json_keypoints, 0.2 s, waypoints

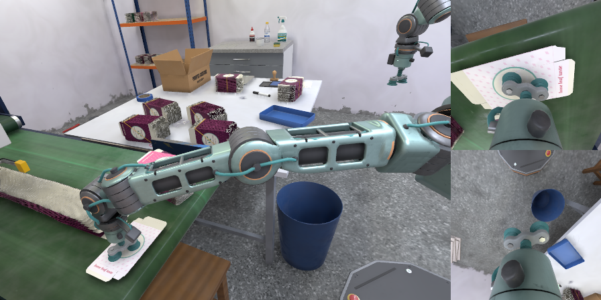R 425 -116 1033, 0 0 -100, 0 100 0, 40. L 293 894 811, 2 3 -100, -26 97 2, 0. Camera -214 775 1343, 82 -28 -51, -36 -93 -8
{"right": {"points": [425.1, -115.8, 1153.1, 425.1, -145.9, 1033.1, 425.0, -85.9, 1033.1]}, "left": {"points": [291.2, 891.1, 931.1, 290.8, 903.9, 811.4, 296.0, 884.6, 811.0]}}

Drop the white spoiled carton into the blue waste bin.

{"right": {"points": [425.2, -116.1, 1153.1, 425.2, -146.1, 1033.1, 425.2, -86.1, 1033.1]}, "left": {"points": [295.9, 879.4, 958.1, 295.5, 892.1, 838.3, 300.7, 872.8, 837.9]}}
